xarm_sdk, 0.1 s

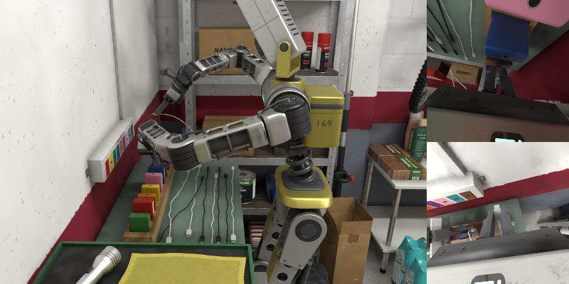R 509 -259 271, 65 3 -76, 4 -100 0, 15. L 490 -118 127, 3 -65 -76, 100 4 1, 11. Base. Camera 195 1208 703, 6 -93 -35, -100 -6 0
right.set_servo_cartesian([508.5, -258.7, 271.1, -179.9, -40.3, 2.2])
right.set_gripper_position(114)
left.set_servo_cartesian([489.9, -117.6, 126.5, 179.5, 40.6, 92.3])
left.set_gripper_position(86)
base.move(0.0, 0.0, 0.0)

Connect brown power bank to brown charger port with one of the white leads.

right.set_servo_cartesian([509.4, -259.1, 270.5, -179.9, -40.2, 2.2])
right.set_gripper_position(4)
left.set_servo_cartesian([489.8, -116.7, 114.7, 179.6, 39.1, 92.3])
left.set_gripper_position(2)
